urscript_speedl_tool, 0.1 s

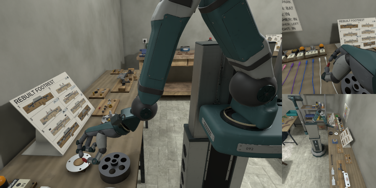R -180 359 363, -41 73 -54, -80 0 60, 14, tips 17 26 107, 18 66 108, 6 44 67. Base. Camera 508, -2 39 92, 100 4 0

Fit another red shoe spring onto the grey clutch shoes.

speedl(in_tool([0.000, 0.000, 0.000, 0.00, 0.00, 0.00]), a=5)
rq_move(255)
set_thumb([0.000, 0.000, 0.000])
set_index([0.000, 0.000, 0.000])
set_middle([0.000, 0.000, 0.000])
set_base([-0.245, 0.000, 0.01])
